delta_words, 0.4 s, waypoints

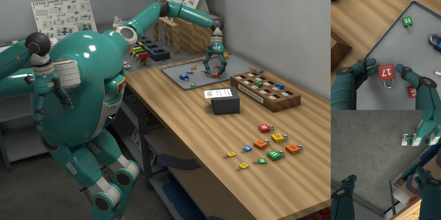R -396 565 1143, 0 100 0, 39 0 92, 126, tips 0 -75 146, 12 74 147, -12 74 147. L 191 778 1963, -13 91 -39, -85 10 52, 44, tips 0 31 145, 12 -30 146, -12 -30 147. Base. Camera 818, -3 45 89, 100 8 0

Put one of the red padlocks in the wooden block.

R near 1 L down 16 tipaway 0 close 14t500492500i500508500m500509500 B500500500
